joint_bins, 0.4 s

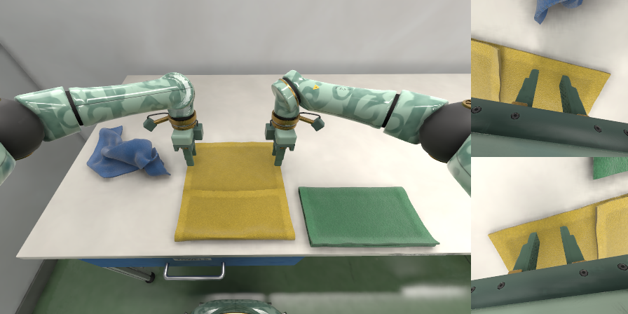R joints 88 23 -94 75 -123 102 111, 529 -127 847, -15 0 -99, -99 -1 15, 34. L joints 89 24 -97 77 121 -99 -7, 529 134 848, -14 0 -99, 99 0 -14, 34. Torso joints 293. Base. Head 0 52. Camera 159 0 1322, 62 0 -79, 0 -100 0

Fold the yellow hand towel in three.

129 103 129 70 129 117 100 79 123 104 139 68 118 130 92 79 128 128 128 128 128 128
